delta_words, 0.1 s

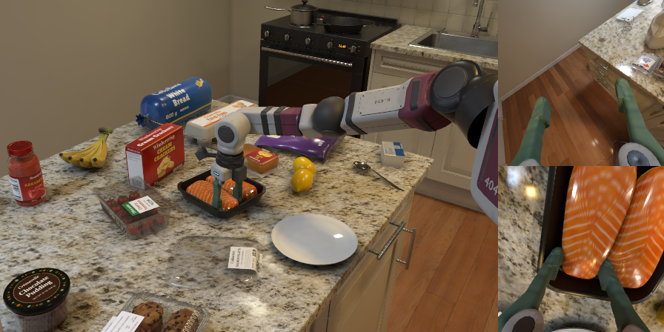R -43 681 1085, -6 100 7, 69 -1 73, 55. L 255 254 276, -70 57 -43, -49 4 87, 100. Camera 709, 1 47 88, 100 -2 0

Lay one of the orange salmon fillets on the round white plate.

R right 1 down 6 away 1 tipnear 1 close 19 L left 2 up 1 away 2 tipaway 0
